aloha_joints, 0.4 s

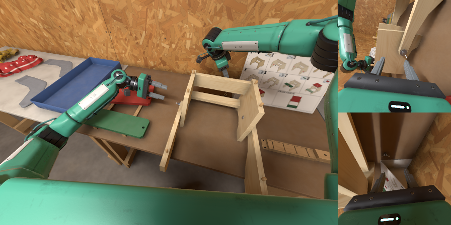R joints 110 19 -124 70 -92 90 132, 749 -262 151, 13 -55 -82, 99 9 9, 55. L joints 47 38 -46 97 -58 62 -150, 581 62 137, -10 -96 -25, -4 25 -97, 55. Torso joints 602. Base. Camera 133 6 538, 63 4 -78, 6 -100 0
[0.818, 0.663, -0.796, 1.689, -1.015, 1.085, -2.614, 0.50, 1.911, 0.332, -2.171, 1.214, -1.607, 1.564, 2.296, 0.50, 0.602, 0.000, 0.000, 0.000]

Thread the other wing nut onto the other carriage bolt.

[0.816, 0.664, -0.795, 1.690, -1.014, 1.085, -2.616, 0.50, 1.740, 0.326, -2.172, 0.980, -1.475, 1.676, 2.478, 0.54, 0.603, 0.000, 0.000, 0.000]
